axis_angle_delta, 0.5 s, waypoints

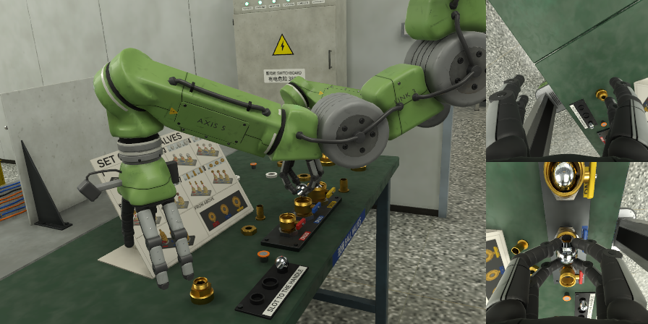R 426 -178 98, -1 0 -100, -100 0 1, 14, tips 18 -15 146, 18 15 146, -18 15 146, -18 -15 146. L 414 432 215, 0 0 -100, 86 -51 0, 126, tips 18 74 147, 18 -74 147, -18 -74 147, -18 74 147. Base. Camera -11 891 532, 48 -83 -29, -88 -48 -8

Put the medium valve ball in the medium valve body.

right position: 0.0 -0.2 -0.2; rotation: -0.86 -0.32 0.39 0.5; gripper: 0.0; thumb: -0.1 0.5 -0.2; index: 0.0 -0.7 -0.2; middle: 0.0 -0.7 -0.3; ring: 0.0 0.7 -0.3
left position: 0.0 0.0 0.0
base: 0.0 0.0 0.0
